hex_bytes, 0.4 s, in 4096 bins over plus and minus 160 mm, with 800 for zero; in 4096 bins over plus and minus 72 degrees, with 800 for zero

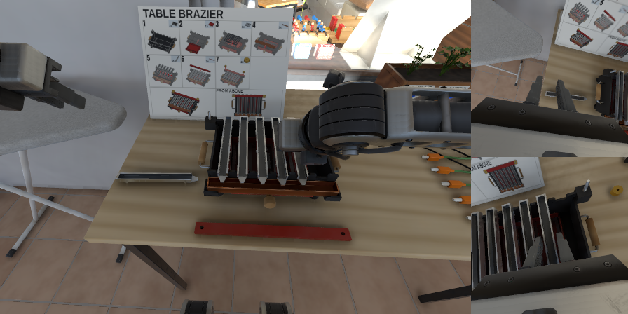R 131 307 299, 3 82 58, 100 0 -5, 28. L -292 198 302, 2 82 57, 100 0 -5, 28. Base. Head 1 49. Camera 407, 0 75 66, 100 0 0

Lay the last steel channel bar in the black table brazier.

80D7FE7DC800800800AF98007FF8007F880080CBFD800800800800800
